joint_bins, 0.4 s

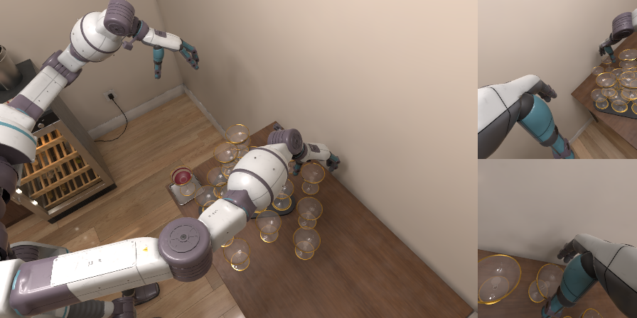R joints 104 7 -96 49 -123 58 -120, 993 35 129, 0 0 -100, 99 -11 0, 110, tips 22 -7 153, 29 123 155, 6 123 155. L joints 62 71 -13 118 69 -91 31, 620 445 406, 0 0 -100, -100 0 0, 119, tips 21 13 152, 30 -130 154, 6 -130 154. Torso joints 496. Camera 644 -530 1123, 8 58 -81, 95 -29 -11

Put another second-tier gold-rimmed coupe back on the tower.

122 125 126 122 125 122 129 235 128 128 128 128 128 128 128 128 128 128 128 128 128 128 128 128 255 128 128 128 128 128 128 128 128 128 128
